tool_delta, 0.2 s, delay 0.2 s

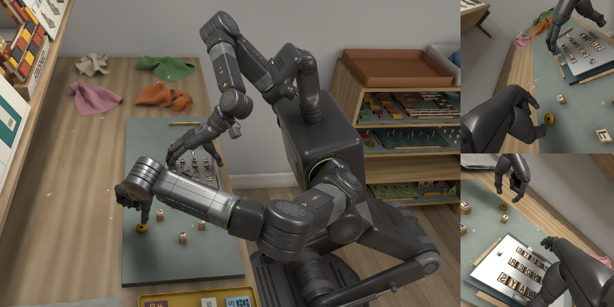R -35 815 1056, 0 100 0, -99 0 -16, 96, tips 15 -25 116, 21 119 116, 4 120 117, -13 120 113, -28 116 93. L -158 812 849, 0 100 0, 43 0 -90, 21, tips 15 -22 124, 15 -71 126, 6 -44 74, -10 -40 66, -22 -39 60. Base. Camera 894, 5 58 81, 100 -8 0

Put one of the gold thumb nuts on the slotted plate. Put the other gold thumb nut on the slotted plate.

R500500490500500500500t499500500i500501500m500501500r500500500l500500500 L500500500500500500501t500499500i500500500m500500500r500500500l500500500 B500500500
